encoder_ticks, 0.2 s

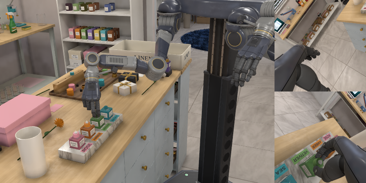R joints -25 59 61 66 -13 -92 -76, 614 -140 104, 1 1 -100, 63 78 2, 18, tips 15 30 124, 23 62 125, 6 63 125, -10 40 60, -21 39 55. L joints 92 79 -42 112 87 -102 13, 356 401 349, 0 0 -100, -100 0 0, 96, tips 15 12 123, 21 -106 124, 4 -106 125, -13 -107 122, -28 -104 102. Torso joints 687. Base. Camera 1259 902 737, -59 -70 -40, -75 66 -3
1759,2723,2747,2801,1905,1003,1181,18,15,30,124,23,62,125,6,63,125,-10,40,60,-21,39,55,3100,2952,1566,3328,3043,885,2199,96,15,12,123,21,-106,124,4,-106,125,-13,-107,122,-28,-104,102,687,0,0,2048

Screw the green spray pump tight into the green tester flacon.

1634,2686,2794,2929,1822,1142,1434,2,17,47,119,22,55,123,6,53,121,-10,41,58,-21,40,53,3099,2952,1566,3328,3043,886,2200,96,15,12,123,21,-106,124,4,-106,125,-13,-107,122,-28,-104,102,687,0,0,2048
